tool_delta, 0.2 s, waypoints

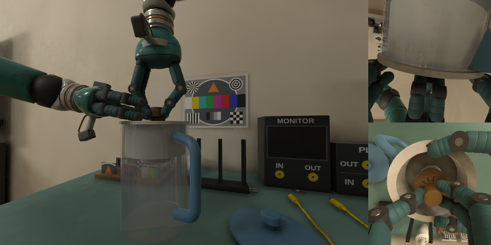R -50 -28 275, 0 100 0, -99 0 15, 12, tips 0 -13 144, 12 15 147, -12 16 146. L -68 -20 277, 96 23 -16, 14 9 99, 98, tips 0 58 145, 12 -57 147, -12 -57 146. Base. Camera 184, 0 -2 100, 100 0 0

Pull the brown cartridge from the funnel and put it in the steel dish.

R499499453500500500489t500540470i500463478m500465479 L509501502499502502501t500501500i500500500m500500500 B500500500
